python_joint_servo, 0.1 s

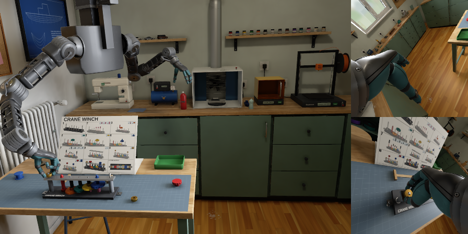R joints -24 54 14 72 96 -82 -116, 270 -565 99, 0 -1 -100, 13 99 -1, 19, tips 14 30 123, 24 63 125, 5 64 124, -10 40 61. L joints -39 28 50 144 56 -82 -1, 302 438 353, 0 0 -100, -100 0 0, 96, tips 15 12 123, 21 -106 124, 4 -106 125, -13 -107 122. Torso joints 569. Base. Camera 1409 -1138 660, -57 77 -28, 81 58 -5
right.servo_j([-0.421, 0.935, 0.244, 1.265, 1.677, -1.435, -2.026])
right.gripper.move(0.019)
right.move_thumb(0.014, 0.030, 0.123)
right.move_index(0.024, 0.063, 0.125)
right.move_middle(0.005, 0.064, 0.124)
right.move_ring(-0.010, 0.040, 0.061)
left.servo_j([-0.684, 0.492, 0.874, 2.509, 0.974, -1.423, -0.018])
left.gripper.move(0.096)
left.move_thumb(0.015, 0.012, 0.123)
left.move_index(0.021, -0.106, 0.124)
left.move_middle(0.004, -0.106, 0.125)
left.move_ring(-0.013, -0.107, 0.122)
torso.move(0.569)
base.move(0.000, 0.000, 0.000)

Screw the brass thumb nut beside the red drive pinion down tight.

right.servo_j([-0.607, 0.810, 0.450, 1.414, 1.673, -1.193, -1.659])
right.gripper.move(0.004)
right.move_thumb(0.019, 0.056, 0.113)
right.move_index(0.022, 0.049, 0.120)
right.move_middle(0.006, 0.051, 0.119)
right.move_ring(-0.010, 0.041, 0.058)
left.servo_j([-0.683, 0.494, 0.874, 2.509, 0.973, -1.423, -0.018])
